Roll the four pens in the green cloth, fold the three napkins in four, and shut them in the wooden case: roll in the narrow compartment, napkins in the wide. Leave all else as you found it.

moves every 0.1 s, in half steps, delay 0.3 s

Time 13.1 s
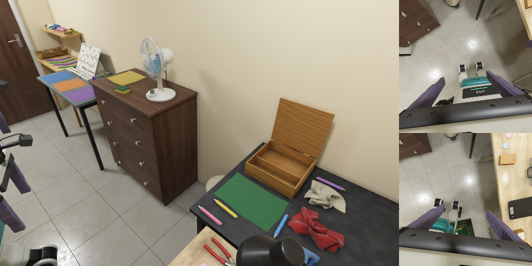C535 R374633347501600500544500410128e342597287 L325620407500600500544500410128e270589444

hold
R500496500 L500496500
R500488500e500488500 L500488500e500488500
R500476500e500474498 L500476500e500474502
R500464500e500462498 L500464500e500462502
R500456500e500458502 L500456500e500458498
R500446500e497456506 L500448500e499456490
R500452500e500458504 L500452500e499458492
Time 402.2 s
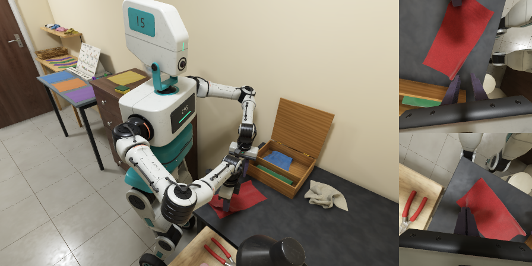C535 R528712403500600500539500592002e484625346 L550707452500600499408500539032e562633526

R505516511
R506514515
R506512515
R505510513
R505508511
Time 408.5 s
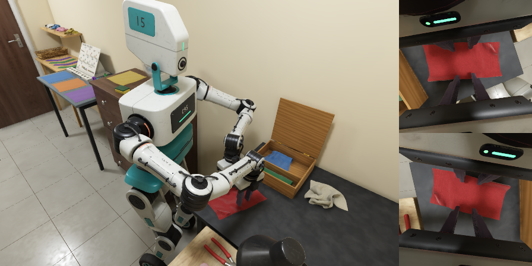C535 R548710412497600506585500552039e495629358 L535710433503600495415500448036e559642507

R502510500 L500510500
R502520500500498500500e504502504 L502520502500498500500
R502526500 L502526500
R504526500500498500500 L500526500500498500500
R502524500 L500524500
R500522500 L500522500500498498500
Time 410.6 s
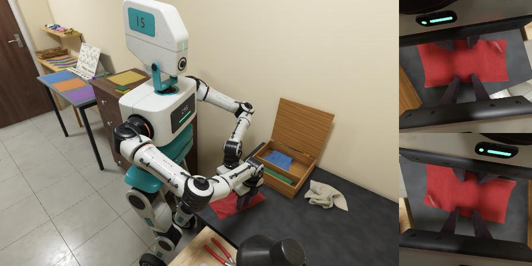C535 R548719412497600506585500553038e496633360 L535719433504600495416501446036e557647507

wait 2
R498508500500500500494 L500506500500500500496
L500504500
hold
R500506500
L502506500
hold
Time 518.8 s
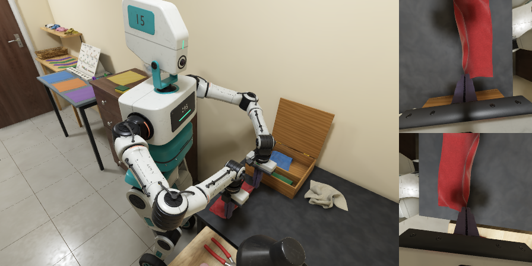C535 R530710393499600500574500432002e478626342 L567710434500600500427500568002e562634509

R512518485 L512520485
R509516487 L509516487
R505510494 L505510492
R502504498
hold
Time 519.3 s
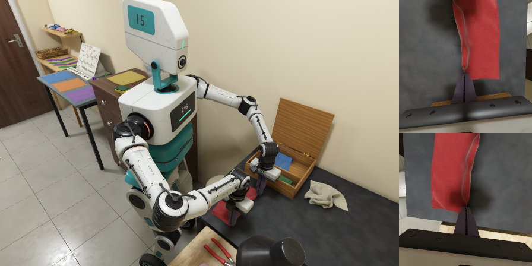C535 R533716388499600500574500432002e478629342 L571716429500600500427500568002e560636503

hold
R500500500500500500510 L500500500500500500510
R500500500500500500507 L500500500500500500507
hold
hold
hold
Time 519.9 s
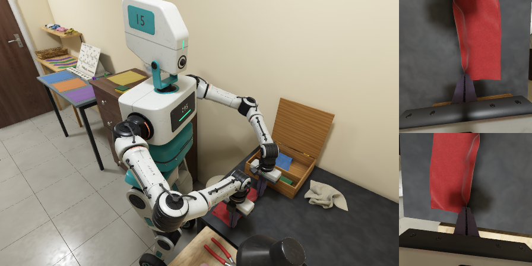C535 R534717388500600500574500432002e478629342 L571717428500600500427500568002e560637502

R500500500500500500497
hold
R500498500500500500506
hold
R500500500
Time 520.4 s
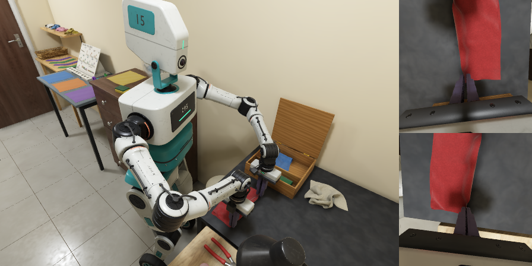C535 R534717388500600500574500432002e478629342 L571717428500600500427500568008e560637502

hold
hold
hold
hold
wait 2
R500500500500500500508 L500500500500500500506
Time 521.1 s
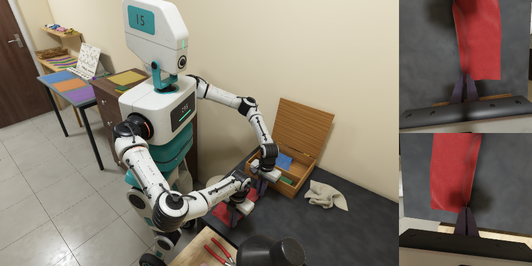C535 R534717388500600500574500432002e478629342 L571717428500600500427500568008e560637502

hold
hold
hold
hold
hold
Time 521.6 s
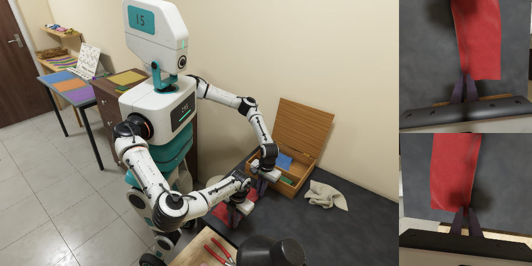C535 R534717388500600500574500432014e478629342 L571717428500600500427500568008e560637502

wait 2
R504500496500500500505 L504500496500500500506
R507500493500500500512 L507500493500500500512
R511502491 L509500491
R513502489500500500515 L511500489500500500516
R514500485 L518500484
R516496482500500500503 L520498480500498500503
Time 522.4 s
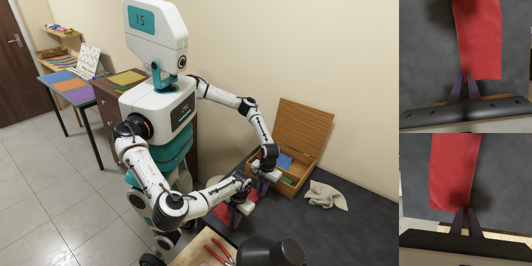C535 R534717387500600500574500432014e478629343 L572717428500600500427500568014e560637501

R520492484500494498500 L514492485500494500500
R522486486500488498503 L503488494500488500500
R523478492500480500500 L485478506498480500500
R525470497500474500500 L468470517498472500504
R524474503502470498500e513482506 L462474518500470500500
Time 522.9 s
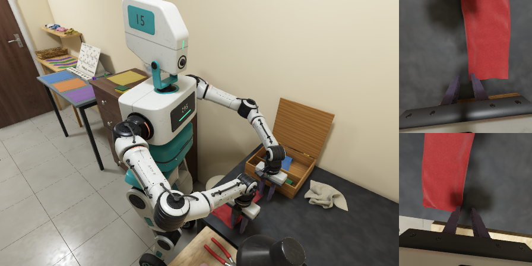C535 R539716383500600500575500434033e479629343 L576716424500600500426500567033e559636496

R519482506502468498500e513486506 L460482516500468500500e506494519
R519490510502466498500e513492509 L460490514500466500500e506494519
R521492514504466498503 L456492513500466500500
R518494516504466500500 L454494515502466502500
R518494518504466498500 L454496513502466502503
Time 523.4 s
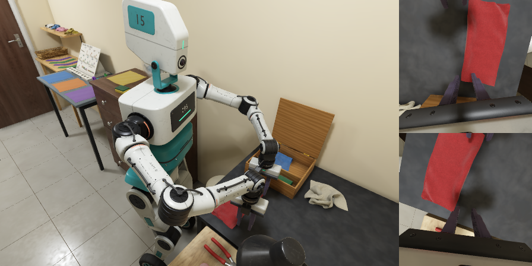C535 R545710383500600501589500454036e482626345 L568710427500600499411501546037e561635502

R516496520504464498500 L457496511502464502500
R516498520502464498500 L457496507500464500500
R514498522502464498500 L459498504500464500500
R512498519504466498500 L464500498502464500500
R512498521504466500500 L471500493502466502500
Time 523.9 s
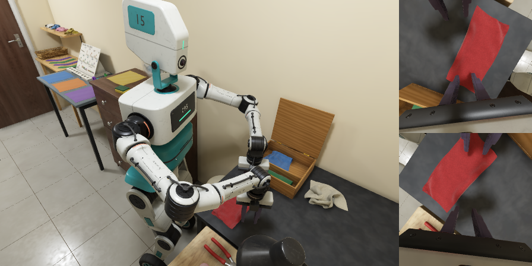C535 R550709388500600505599500485039e486626348 L556709430500600499401500515037e561636506

R510500521504466500503 L473500491500466502500
R508500523504468500500 L475500491500466500500
R504500523504468500500e518496516 L477500491500468500500
R503502525502468500500 L479500492500470500500
R503502526502470500500 L481502492500470500500
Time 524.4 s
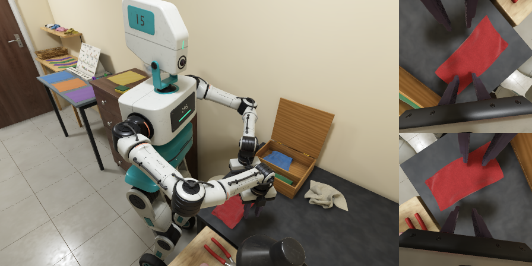C535 R553708394498600508598500519039e490627352 L547708429500600500402500482040e559639504

R499502526504472502500 L483504492500472500500
R499502526504474502500 L483504494500474500500
R499502526502476500500 L485502494500474500500
R497502524502476500500 L487502494500476500500e497502492
R498502522502478500500 L489502495500478500500
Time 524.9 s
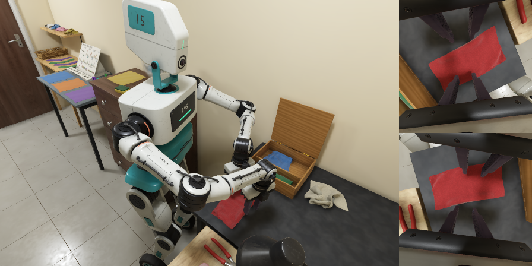C535 R554709400495599509589501546042e494627356 L541709427500600500411500454040e558642500

R498504520502480500500 L490502495500480500503
R496504520502482500500 L490504497500482502500
R496502516502484500500 L492504497500486500500
R499500510 L494502497500492500500
R500500504
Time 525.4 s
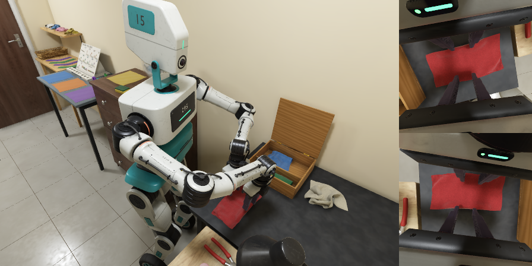C535 R553709407492599510576500565042e497628360 L538709426501600500423500436040e557644498

hold
hold
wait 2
R498510500 L500510502
R498522502 L498520502
R498528502 L498528504
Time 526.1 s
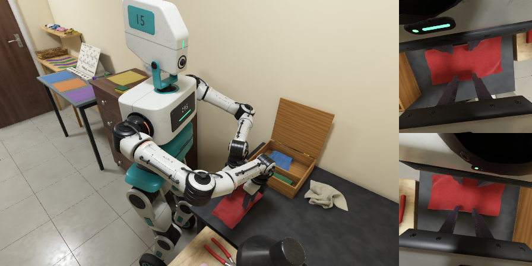C535 R553710409491599510572500570042e498628361 L536710425500600500428500430043e556645498

R498528502 L498528504
R498526502 L498526502
R500524502 L498522500
R500518500 L500518500
R500512500 L500512500
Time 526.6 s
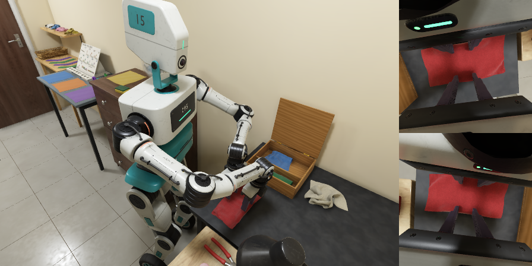C535 R552715409491599510572500570042e497631362 L536715426500600500428500431043e555647498

L500506500
hold
L500500500500500500497
hold
hold
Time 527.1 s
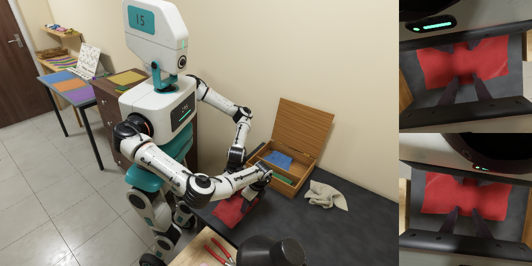C535 R552719410491599510572500570042e497633363 L536719426500600500428500431043e554649499

L500500500
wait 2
R500504500 L500502500
L500506500500500500503
R500506500 L500508500
L500510500
R500508500
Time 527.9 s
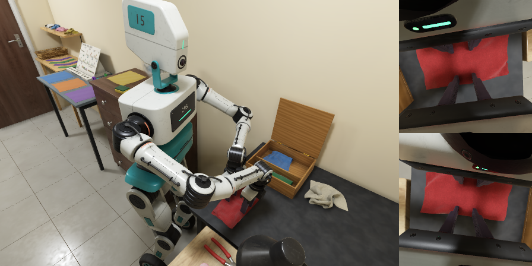C535 R552719410491599510572500570042e497633363 L536719426500600500428500431040e554649499

hold
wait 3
R500508500500500500495 L500510500500500500495
L500508500
R500506500 L500508502500500500495
L502508502
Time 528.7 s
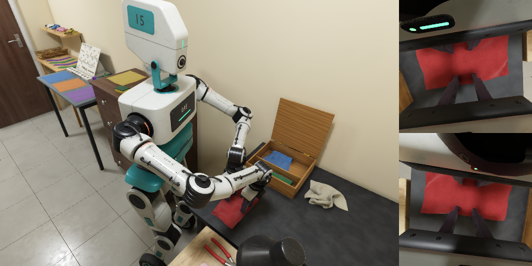C535 R552719410491599510572500570042e497633363 L536719426500600500428500431042e554649498

L502506502
R500508500
R500508500502500502496 L502508502500498500495
hold
hold
R498508500
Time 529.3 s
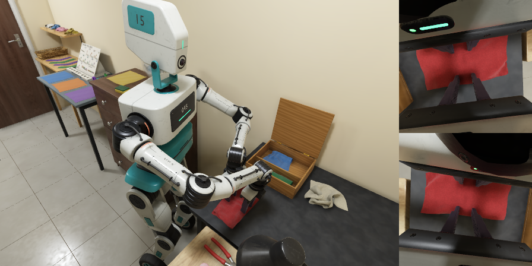C535 R552719410491599509572500570037e497633363 L536719426500600500428500431037e554649499

hold
R498506500
R498506500500500500495 L500508500500500500496
hold
hold
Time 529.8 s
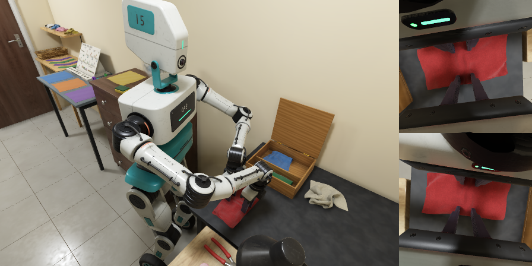C535 R552719410491599510572500570033e497634363 L536719426500600500429500430032e554649499

R500508500
R500508500500500500496 L500508502500500500495
hold
hold
hold
